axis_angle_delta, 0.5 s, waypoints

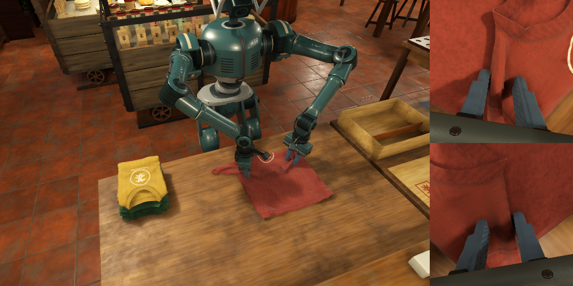R 456 -86 818, 0 13 -99, 84 -54 -7, 30. L 460 119 818, 1 -13 -99, -93 -37 4, 28. Base. Camera 1132 -439 1691, -70 22 -68, 31 95 -2

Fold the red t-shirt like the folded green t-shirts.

right position: -0.3 0.2 0.0; rotation: 0.58 0.79 -0.21 0.1; gripper: 1.6
left position: -0.3 -0.1 0.0; rotation: -0.82 -0.45 -0.34 0.7; gripper: 1.6
base: 0.0 0.0 0.0
